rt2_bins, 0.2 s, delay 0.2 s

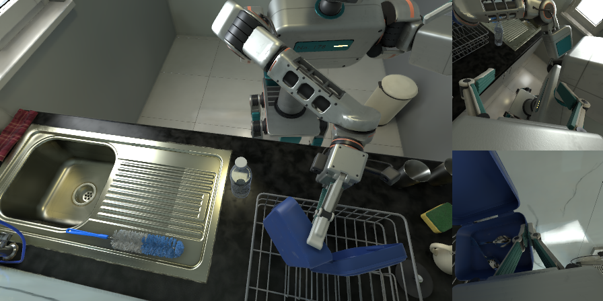R 879 -187 1197, 88 -44 -14, 12 -8 99, 2. L 333 97 1324, 10 -76 -64, -94 -28 19, 144. Camera 934 -330 1646, -48 -5 -88, -1 100 -5

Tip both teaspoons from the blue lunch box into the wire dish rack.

0 122 138 131 117 121 129 255 128 128 128 128 128 128 0
